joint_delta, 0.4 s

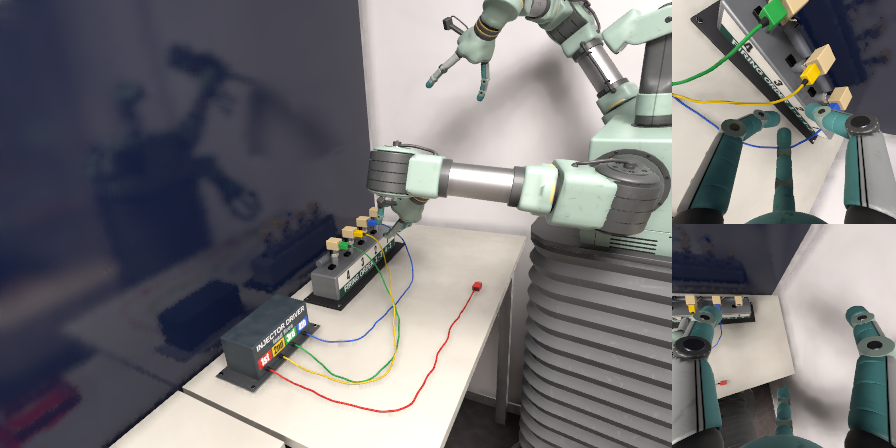R joints 145 18 -95 97 -135 137 -46, 470 -115 564, 65 -35 -68, -45 -89 3, 142, tips 0 -82 147, 71 41 147, -71 41 147. L joints 101 26 -109 113 -155 87 71, 589 81 178, 65 -2 -76, 76 -2 65, 26, tips 0 35 147, 12 -7 147, -12 -7 147. Torso joints 407. Base. Camera -29 975 630, 63 -69 -36, -76 -64 -11

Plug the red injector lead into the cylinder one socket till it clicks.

R499500500501499500501500 L500591493645500387429501t500501500i500500500m499499500 B500500500
